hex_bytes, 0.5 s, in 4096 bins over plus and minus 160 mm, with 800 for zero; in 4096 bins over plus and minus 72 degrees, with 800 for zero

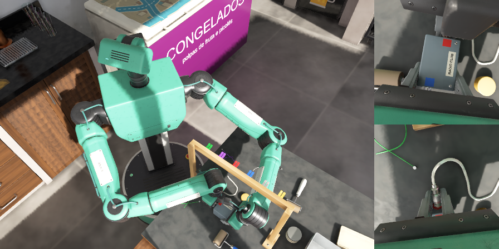R 47 1216 489, 1 100 0, 64 -1 77, 17. L 104 1221 432, -39 86 32, 64 0 76, 60. Base. Camera 2047, -5 80 60, 100 6 0

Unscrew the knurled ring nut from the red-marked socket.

7ED814808399802803B5B8008008008008008008BF800800800
